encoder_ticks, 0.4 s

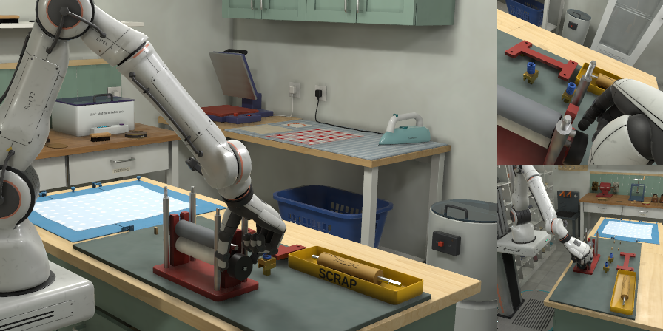R joints 34 14 126 55 38 -91, 531 -141 100, -4 28 -96, 100 -1 -5, 43, tips 21 22 176, 21 111 178, 9 61 105, -14 58 92, -31 57 82. Torso joints 578. Base. Camera -561 -1324 660, 67 71 -21, 73 -68 1
2430,2208,3483,2669,2484,1015,43,21,22,176,21,111,178,9,61,105,-14,58,92,-31,57,82,578,0,0,2048

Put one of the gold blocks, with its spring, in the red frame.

2429,2109,3450,2492,2566,1182,43,21,22,176,21,112,178,9,62,105,-14,57,94,-30,56,83,578,0,0,2048
